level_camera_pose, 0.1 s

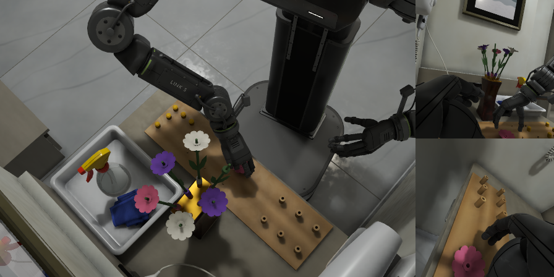R 18 1107 394, 0 100 0, 47 0 -88, 66, tips 13 0 105, 19 78 105, 5 79 105, -8 34 55, -18 33 50. L 255 987 419, -82 47 33, 53 40 75, 81, tips 13 11 103, 17 -89 104, 3 -90 106, -11 -90 102, -24 -88 86. Base. Camera 1912, -6 92 38, 100 6 0
R504777348500600500547500412066t500500500i500500500m500500500r500500500l500500500 L564747355418547533553540575081t500500500i500500500m500500500r500500500l500500500 B500500500

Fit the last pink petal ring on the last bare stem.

R504778348500600500547500412066r500500499 Lt500501500
